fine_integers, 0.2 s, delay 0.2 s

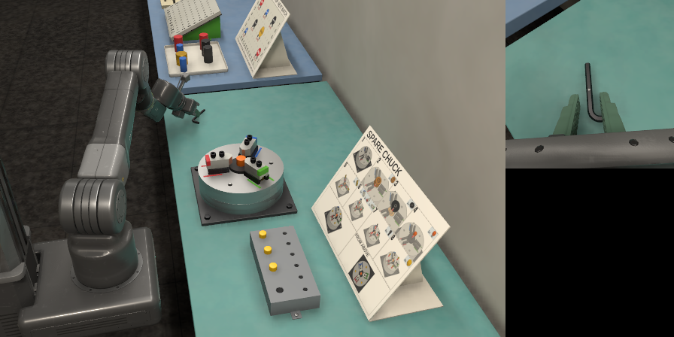R 363 797 32, 45 54 -71, 77 -64 0, 26. Base. Camera 195 -969 1051, 17 79 -59, 98 -22 0
36335,79683,3170,-23900,-11209,-9898,2562,0,0,0

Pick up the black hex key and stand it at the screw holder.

37249,80755,1524,-23887,-11202,-9907,2562,-7,-12,0
